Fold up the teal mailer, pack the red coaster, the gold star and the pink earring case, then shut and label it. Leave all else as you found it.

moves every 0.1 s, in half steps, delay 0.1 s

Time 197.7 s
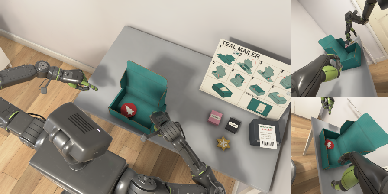C561 R520806377505600502469499595064t515508625i524587625m506587625r490540565l478539559e568791300 L431807429547588497412547506000t533422595i529390622m505460564r490462559l478463555e334749390

R601502478498528500500
R604502487500532500500
R600502492500536500500
R597502496500536498500
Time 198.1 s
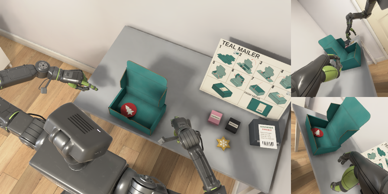C561 R542806372505600501489500599068t515506625i524588625m506588625r490540566l478539559e572780281 L431806429547588497412547506000t533422595i529390622m505460564r490462559l478463555e334749390

R597502498500536498500
R597502498498536500500
R597502498500536500500
R597502498500536498500
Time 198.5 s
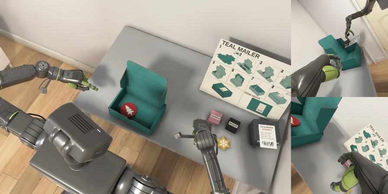C561 R563807371505600499517500599068t515506625i524588625m506588625r490540566l478539559e572774274 L431806429547588497412547506000t533422595i529390622m505460564r490462559l478463555e334749390

R597502498500536498500
R597504498500536498500
R595510497498536498500
R586520499498534500500
